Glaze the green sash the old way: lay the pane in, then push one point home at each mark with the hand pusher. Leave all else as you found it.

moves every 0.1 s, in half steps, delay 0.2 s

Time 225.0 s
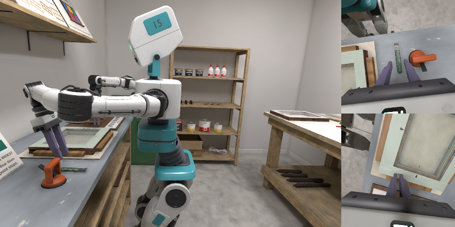C512 R393586544500600501402501480009e423525612 L400588435529596501506500400042e438526386

R502500398501514502500e459488419
R504500402498514501500
R503508419498512501500
R502520442498508501500
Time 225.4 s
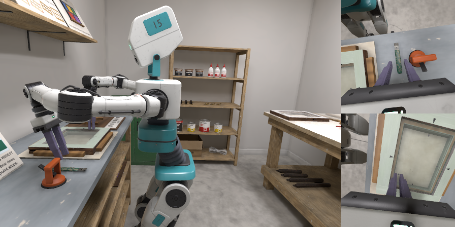C512 R394586522501600501400501491009e414523593 L400588435529596501506500400042e438527386

R499528471
R499528492
R500522500
R500514500
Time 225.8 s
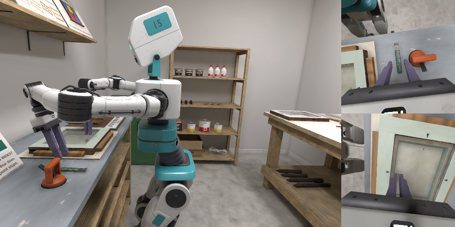C512 R394592514501600501400501495009e411525586 L400588435529596501506500400042e438527386

R500508500
R500508500
hold
hold
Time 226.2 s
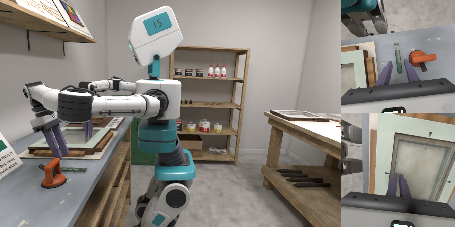C512 R394594514500600500400500495009e411526587 L400588435529596501506500400042e438527386

hold
R500500500
hold
hold
hold
R500500500500500500507
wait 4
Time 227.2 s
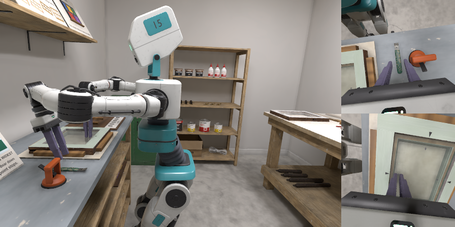C512 R394594514500600500400500495010e411526587 L400588435529596502506500400042e438527386

hold
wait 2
R500486500 L500516500500502500500
R499468503500500500540 L500532500
R498454507498502501540 L502542499
